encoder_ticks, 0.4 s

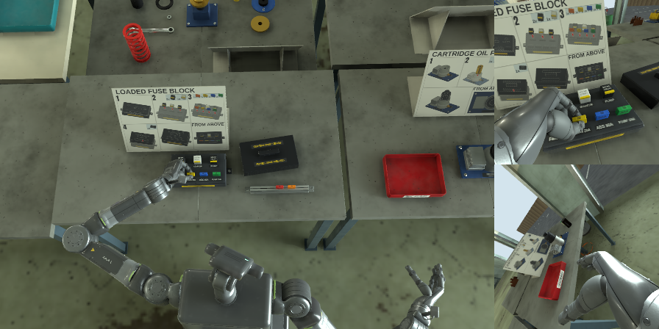R joints 144 146 -72 115 -94 77 -100, 175 -649 187, 95 20 -24, 12 -95 -30, 96, tips 15 -12 123, 21 106 124, 4 106 125, -13 107 122, -28 104 102. L joints 97 67 -83 123 64 -59 85, 504 187 64, 9 -48 -87, -98 -20 1, 0, tips 16 -37 124, 16 -54 125, 6 -45 63, -10 -43 56, -22 -41 51. Torso joints 189. Base. Camera -64 -101 1783, 34 4 -94, 6 -100 -2
3688,3712,1225,3358,980,2919,914,96,15,-12,123,21,106,124,4,106,125,-13,107,122,-28,104,102,3152,2805,1106,3453,2775,1378,3019,0,16,-37,124,16,-54,125,6,-45,63,-10,-43,56,-22,-41,51,189,0,0,2048

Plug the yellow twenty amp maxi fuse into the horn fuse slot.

3688,3713,1227,3357,982,2920,913,96,15,-12,123,21,106,124,4,106,125,-13,107,122,-28,104,102,3154,2807,1109,3455,2779,1375,3017,0,18,-59,116,21,-34,116,6,-45,63,-10,-44,55,-21,-41,51,190,0,0,2048
